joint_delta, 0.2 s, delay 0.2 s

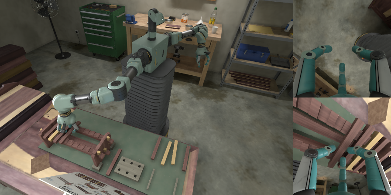R joints 102 68 87 73 -73 -90 55, -83 -775 169, -14 -4 -99, -97 -18 15, 33, tips 0 -28 147, 18 14 144, -18 13 144. L joints 101 60 -81 138 -123 113 -57, 386 238 274, 26 -5 -97, -14 -99 2, 59, tips 0 37 146, 33 -19 147, -33 -19 147. Torso joints 334. Base. Camera 600 -1051 969, -37 64 -67, 85 52 3

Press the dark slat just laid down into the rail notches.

R611465423806741446198509t500499500i506501502m494501503 L500500500501500500501501t500500500i500500500m500500500 B500500500
